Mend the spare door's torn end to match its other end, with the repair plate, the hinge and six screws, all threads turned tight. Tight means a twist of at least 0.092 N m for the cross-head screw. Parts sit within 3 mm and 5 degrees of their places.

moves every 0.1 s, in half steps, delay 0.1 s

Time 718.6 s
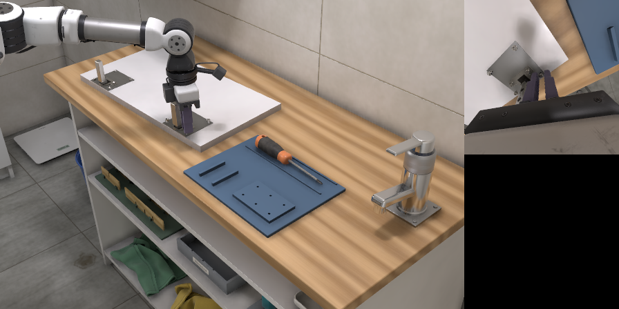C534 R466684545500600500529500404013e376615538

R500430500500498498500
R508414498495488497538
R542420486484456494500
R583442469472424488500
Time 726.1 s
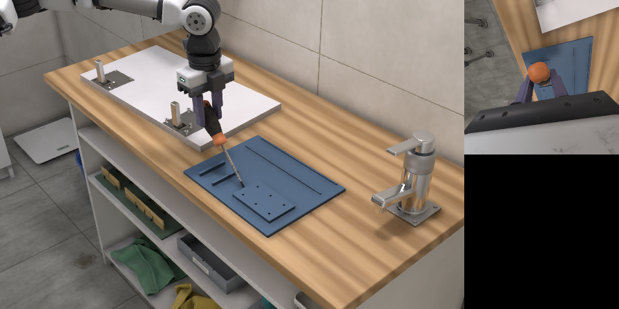C534 R482661516501600499577500564033e392592528

R514480482e516506496
R520476474e522514497
R527472467e529508491
R530470464500500500497
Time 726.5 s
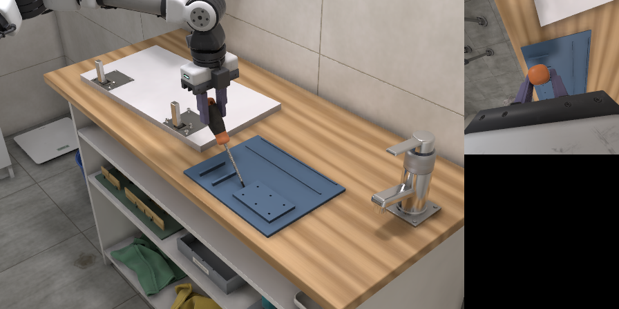C534 R485657512501600499577500564033e395593528

R533474459500500500497
R535478458500500500497
R533482459500500500497
R532486461
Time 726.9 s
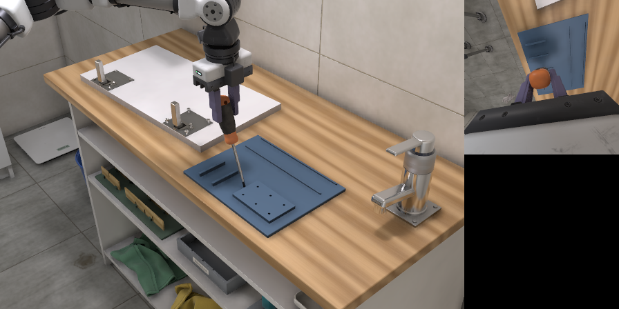C534 R492652504500600499577500564032e403592523

R528490464
R525494469500500500497
R519498475
R514500482500500498500
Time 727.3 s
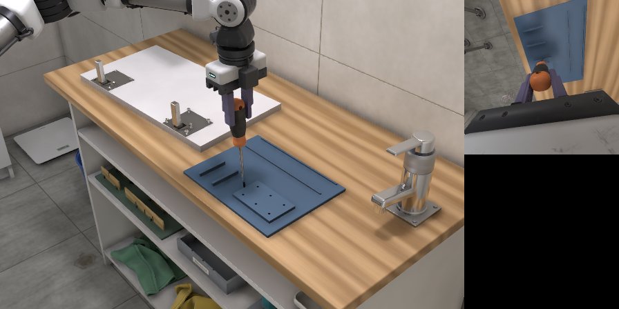C534 R498649496500600500577500564032e411591518

R508500492
hold
hold
hold
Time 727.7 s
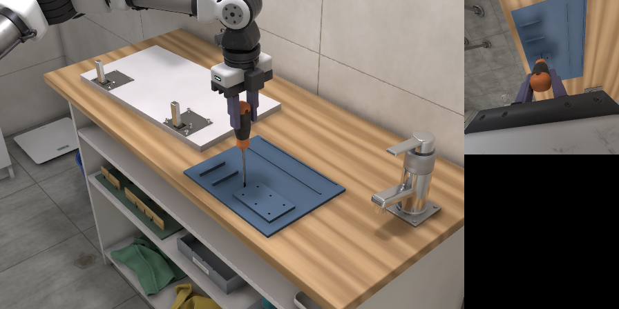C534 R500649494501600500577500564032e412591517

R498496500500500500490
R497492503500496500490
R497480505500478500490
R498468509500456500500e495502503
R493460529500430500500e489498507
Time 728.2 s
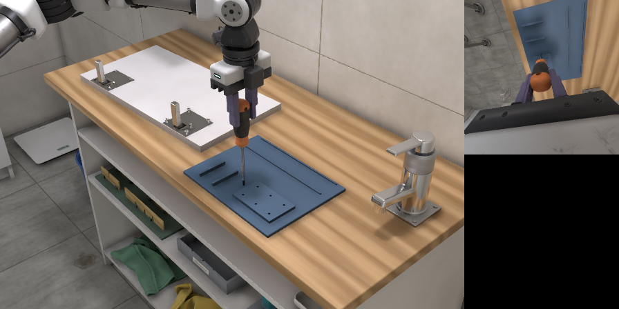C534 R499647495500600500569500572031e411590518

R486460553498408500500
R478470578498398500500e469492518
R471482593500398500500e463502526
R468492605500398500500e461498524
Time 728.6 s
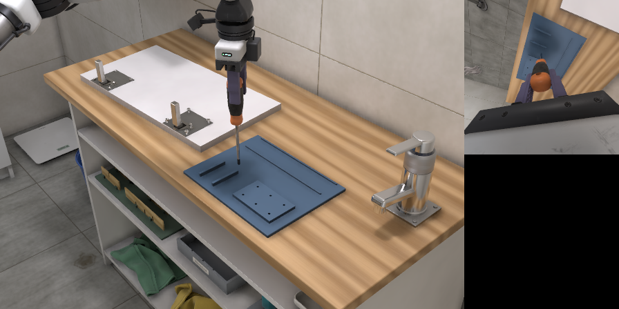C534 R495639507500600499509501600031e405589521

R467492607500396500500
R465492608500396502500
R464492606500398502500
R467492599500398500500
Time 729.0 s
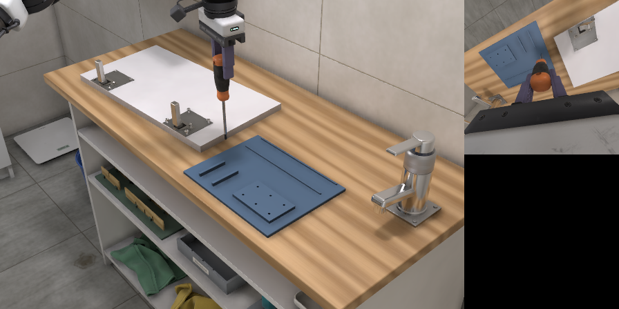C534 R488638530500600499436501577031e397587524

R471494590502398500500
R472498579500398502500
R475506566500398502500
R479514550500398500500e490514511
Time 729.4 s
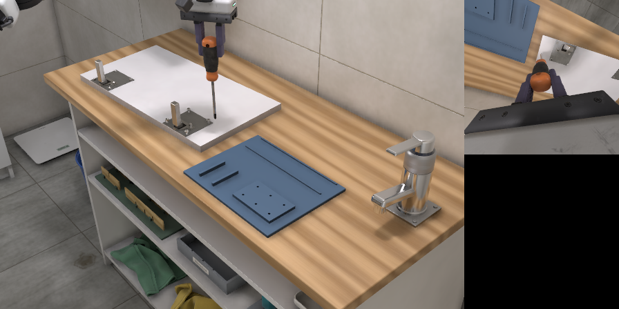C534 R482637547500600499402500521031e395586525

R486522534502400500500e491518513
R491526521500408500500
R496522507500426500500
R498514500500456500500
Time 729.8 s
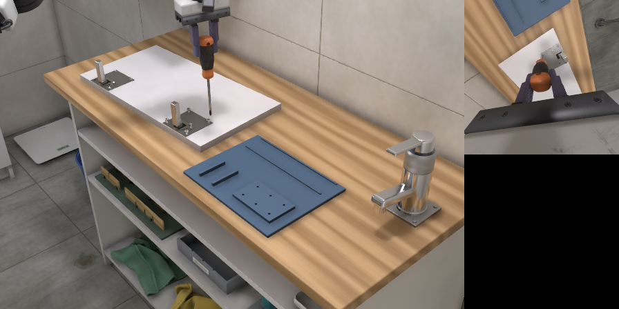C534 R479642556501600499417500444031e393589527

hold
hold
hold
R497500503500460500500
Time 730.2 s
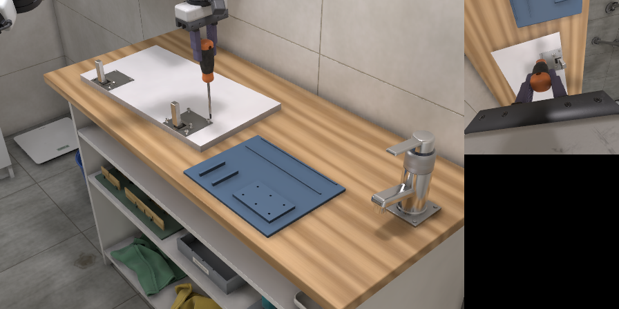C534 R479643556501600500425500434031e393589527

R491502506500420500500
R489502507500406500500
R491502506500410500500
R495504503498444500500
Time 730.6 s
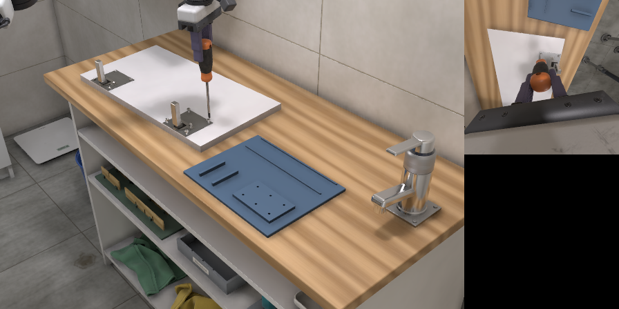C534 R477643557501600500471500404031e392586526

R498504500500480500500
R500508500
R500510500500502500500
R500506502500516500500
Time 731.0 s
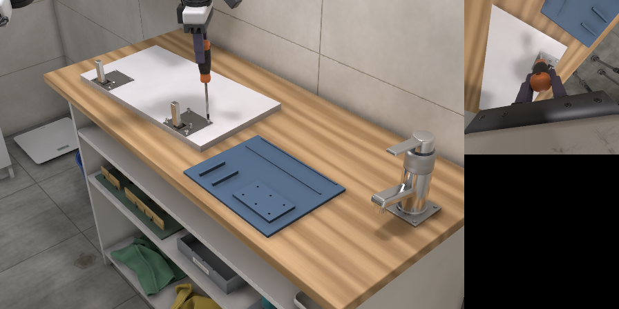C534 R477645557500600500487500401031e391586527

R500502502500532500500
R500500502500540500500
R500500502500546500500
R500500502500572500500
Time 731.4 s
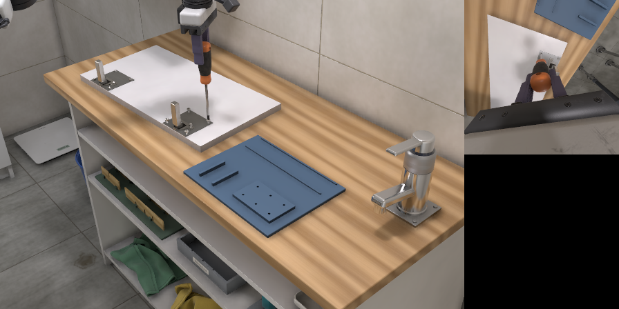C534 R477645557500600500464500407031e391588527

R502500501500600500500
R503500503500614500500
R504500501500618500500
R504500501500620500500
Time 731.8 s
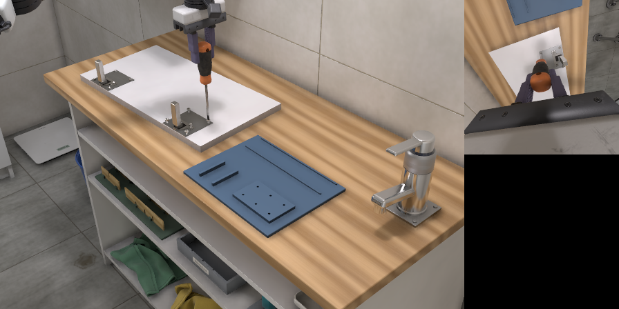C534 R477645558500600500416500446031e392591528

R504500499500620500500
R504500499500618500500
R503500497500618500500
R503500497500618500500
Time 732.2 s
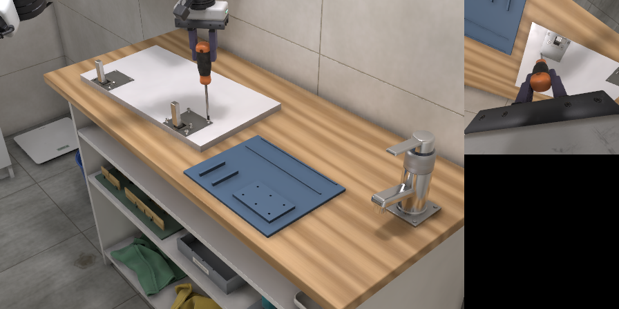C534 R478645558500600500409500541031e393594529

R503500495498618500500
R503500495498618500500
R501500494498618500500
R501500494498618500500
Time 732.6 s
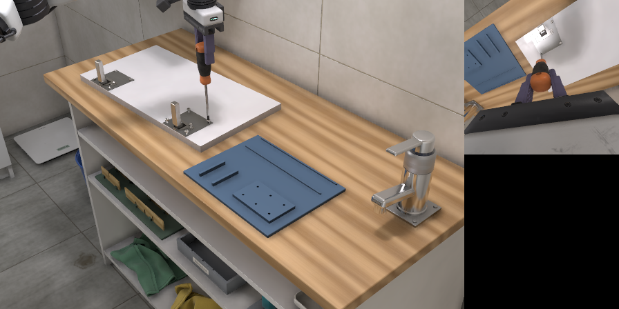C534 R479646557500600500464500593031e393596530

R499500494498618500500
R497500495498618500500
R497500495498618500500
R497500497498618500500
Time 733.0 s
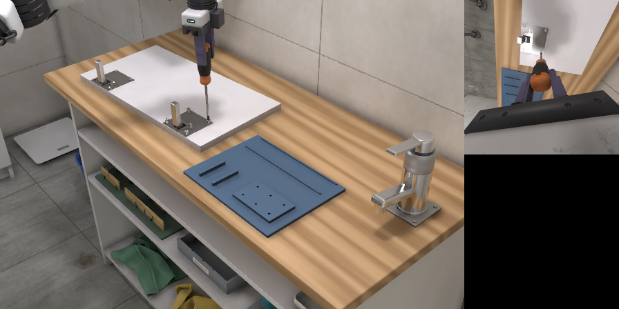C534 R479646556501600500558500581031e392599531

R495500497498618500500
R495500497498618500500
R495500497498620500500
R496500499498620500500
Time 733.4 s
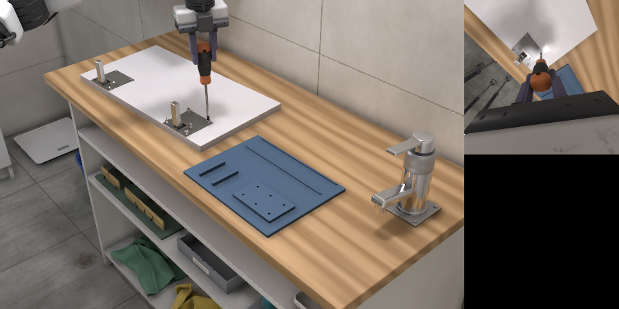C534 R478646556500600500600500506031e391601532

R496500501498618500500
R496500501498618500500
R496500501498610500500
R498500500498570500500
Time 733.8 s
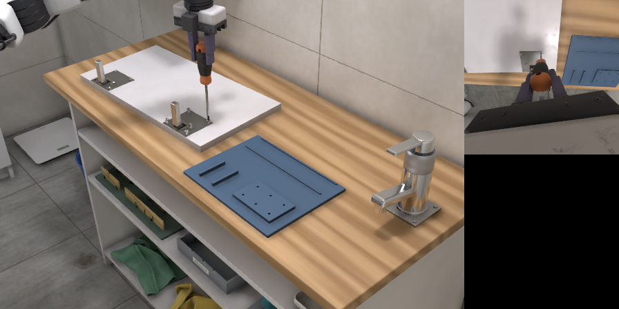C534 R477646556500600500569500427031e391603532

R498500500498526500500
hold
hold
R500496498498494500500
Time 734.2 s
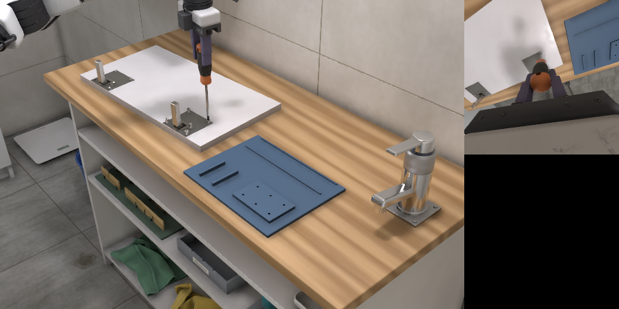C534 R477646556500600500552499414031e391603532

R500492498498482500500
R501492498498444500500
R503496497500406500500
R503498497500388502500
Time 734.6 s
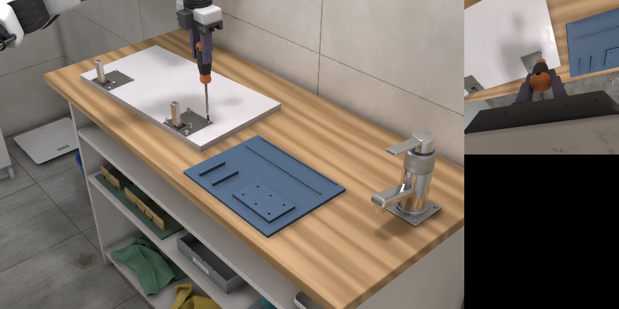C534 R477645556500600499575499433031e391602532

R503498497500384500500
R504500499500384500500
R504500501500384500500
R504500501500384500500
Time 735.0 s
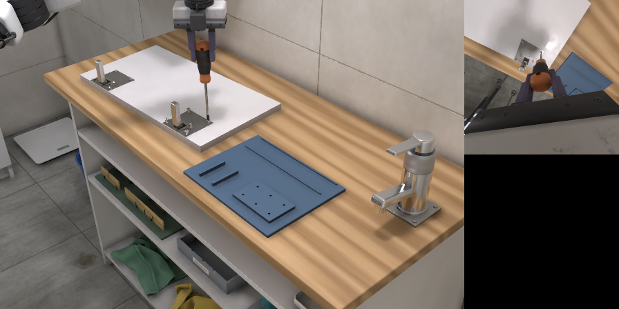C534 R478645556500600499599500513031e392600531

R504500501500384500500
R503498503500384500500
R503498503500384500500
R503500503500384500500
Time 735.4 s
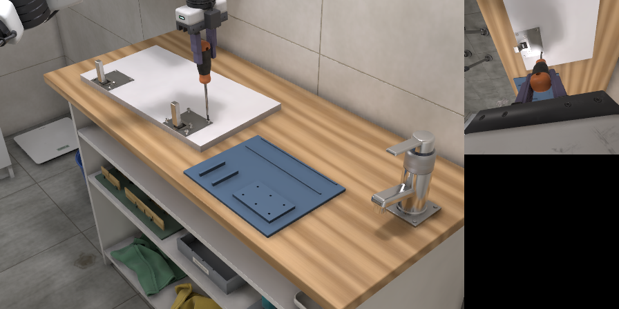C534 R479645556500600499563500578031e392599531

R501500504500384500500
R499498506500384500500
R499498506500384500500
R499500504500384500500
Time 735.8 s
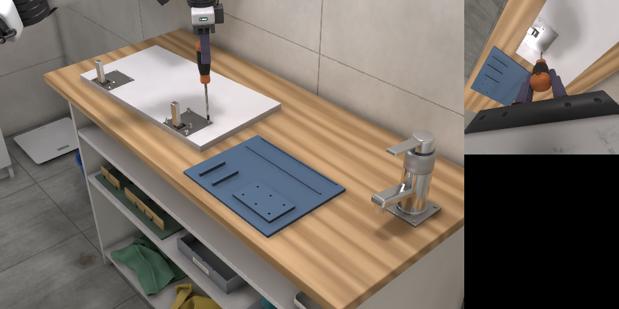C534 R479645557501600499471501596031e393596530

R497500503500384500500
R497500503500384500500
R497498503500384500500
R496500501500384500500
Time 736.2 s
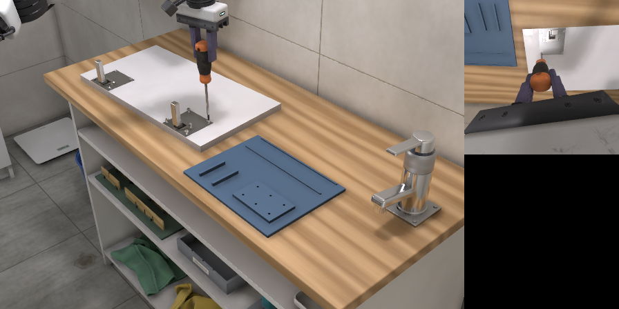C534 R478645558501600500408501539031e393594529

R496500499500384500500
R494498499498382500500
R496498499498390500500
R496506501500432500500
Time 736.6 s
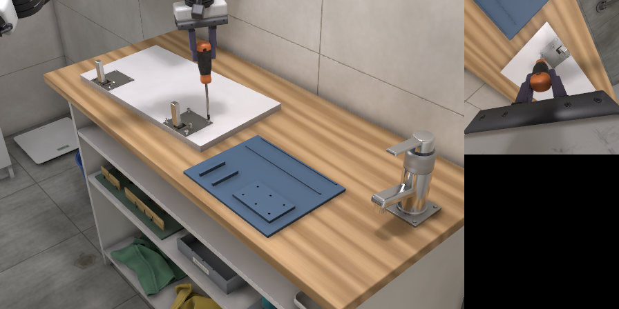C534 R477645558501600499411500455031e392591528

R500508500500484500500
R500506502500546500500
R504502501500594500500
R506502499500614500500
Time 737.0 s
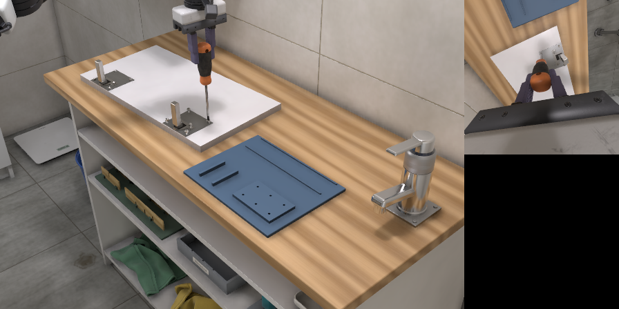C534 R477646558500600500408500460031e392592529

R506502499500618500500
R504502499500620500500
R503502497498620500500
R503502495498618500500
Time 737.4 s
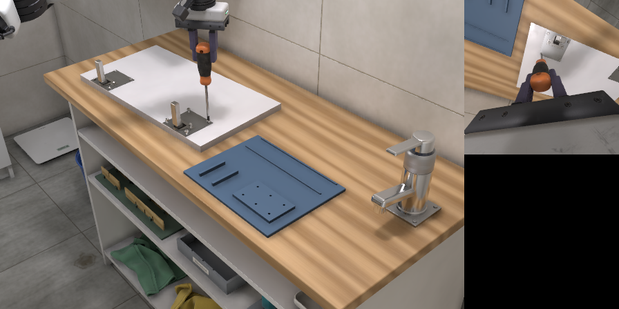C534 R478646558500600500411500546031e393595529

R503502495500618500500
R501502496498620500500
R501502496498620500500
R499502494498620500500
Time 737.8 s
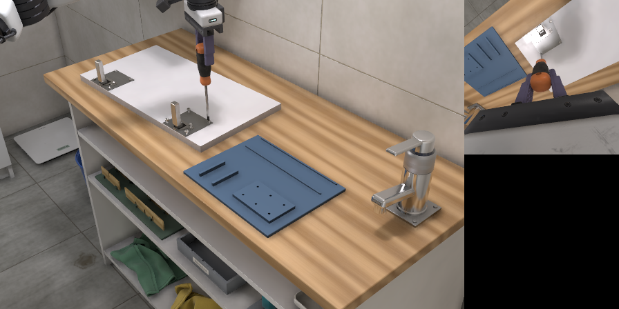C534 R479646557500600500479500598031e393598530

R499502494498618500500
R497502497498618500500
R497502495498620500500
R495502497500620500500
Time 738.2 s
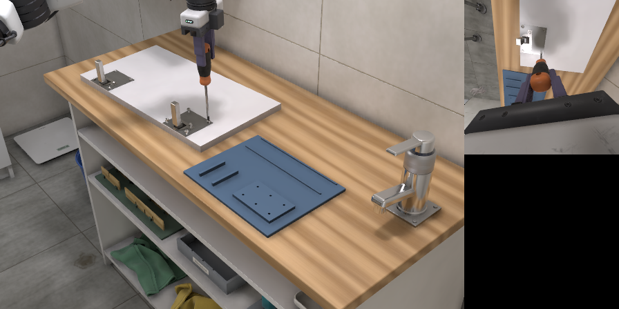C534 R479646556501600500554500584031e392599531

R495502497500620500500
R496502499499618502500
R498502499500618502500
R496502501500620502500
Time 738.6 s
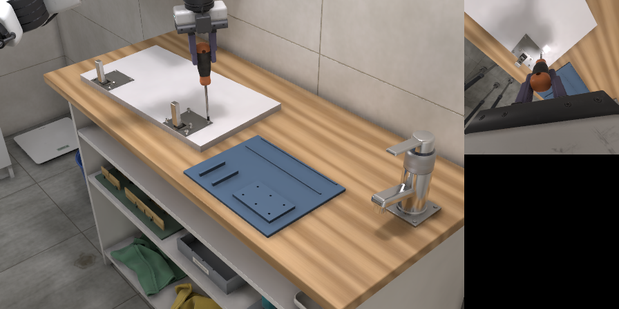C534 R478646556501600500599499511031e391601532

R496502501500620500500
R497502503500618500500
R497502503500610500500
R499502502500570500500
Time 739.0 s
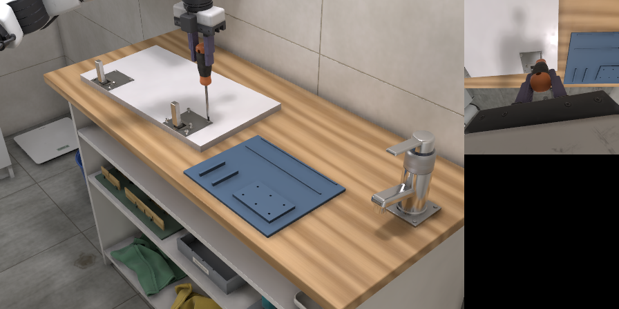C534 R477646556501600500564500423031e390603532

R500502500500526500500
hold
hold
R500496500498494500500
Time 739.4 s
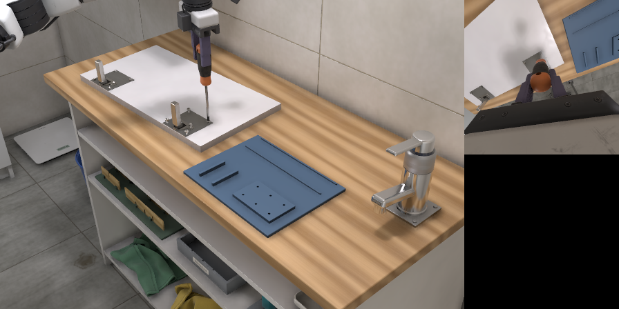C534 R477646556501600500546500411031e391603532

R500492500498482500500
R501492498498444500500
R503496497500406500500
R503498497500388500500
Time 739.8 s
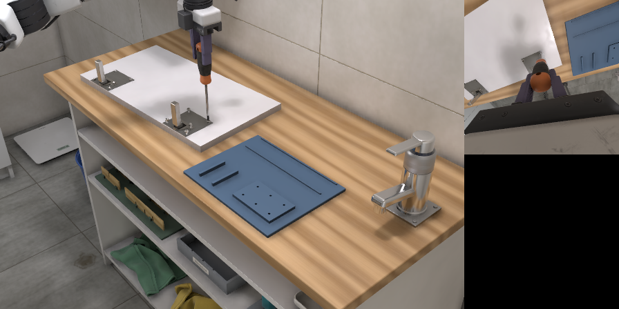C534 R477645556500600499563499422031e391603532

R503498497500384500500
R504498499500384500500
R504500501500384500500
R504500501500384500500
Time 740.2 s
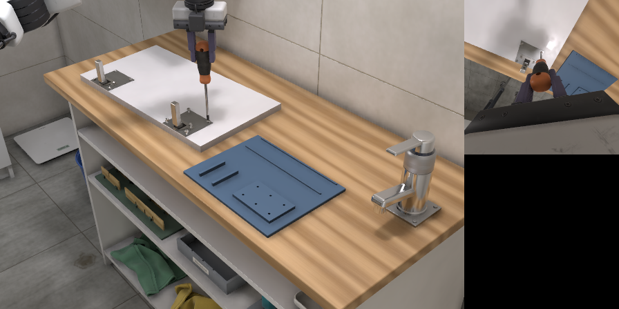C534 R478645556500600499600500506031e392601531

R504500501500384500500
R504498501500384500500
R503498503500384500500
R503500503500384500500
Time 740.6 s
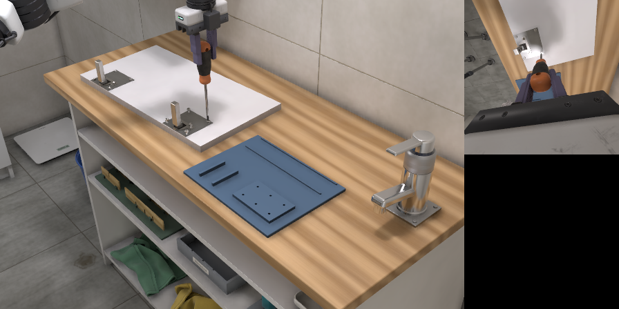C534 R479645556500600499560500580031e393599530

R501500504500384500500
R501500506500384500500
R499498506500384500500
R497500505500384500500
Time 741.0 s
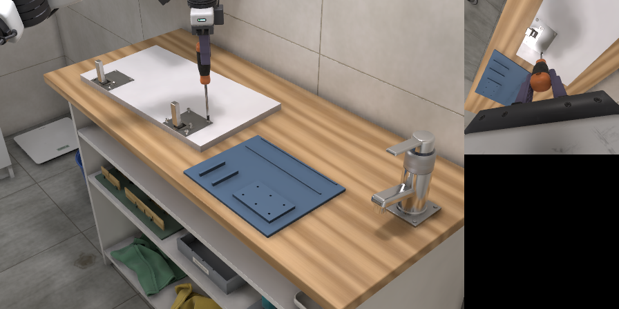C534 R479645557500600499477501597031e393597530

R497500503500382500500
R497500503500382500500
R497498503500384500500
R497498503500384500500
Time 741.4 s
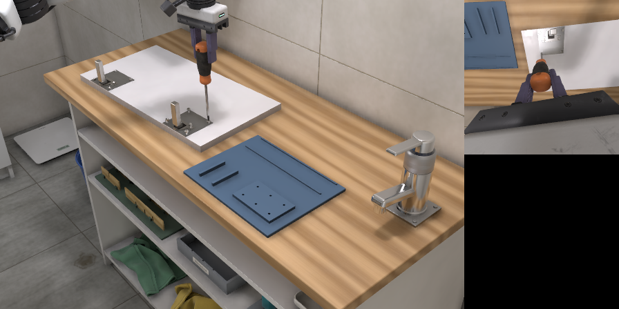C534 R478645558501600499411501545031e393595529

R496500501500384500500
R494500499500384500500
R494500499500392500500e499478494
R498502499500432500500
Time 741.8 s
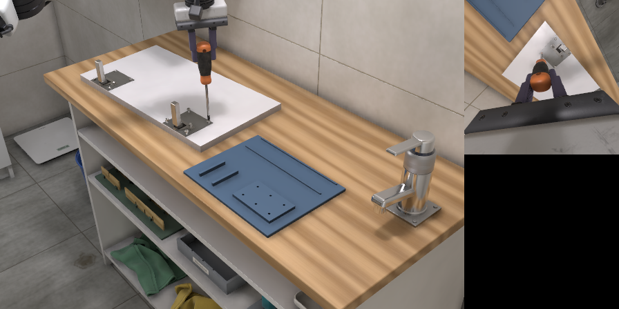C534 R477645558501600500408501461031e391591528

R500508498498484500500
R502508500498546500500
R504504501500594500500
R506502499500616500500
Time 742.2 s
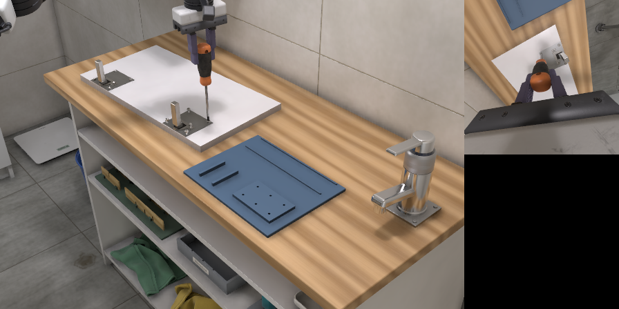C534 R477646558500600500406500466031e392592529

R504502499500618500500
R504502499500618500500
R503502497498620500500
R503502497498620500500
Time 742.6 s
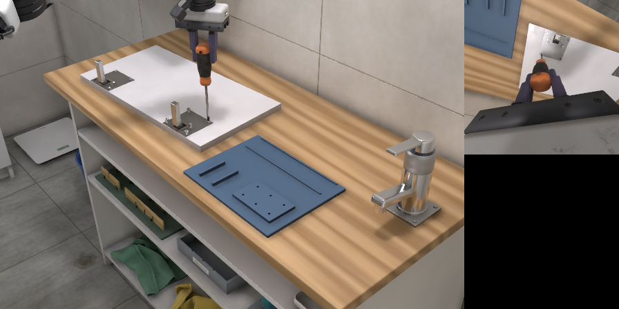C534 R478646558500600500409500541031e393594529

R503502495500620500500
R501502496500618500500
R501502496498618500500
R499502496498620500500
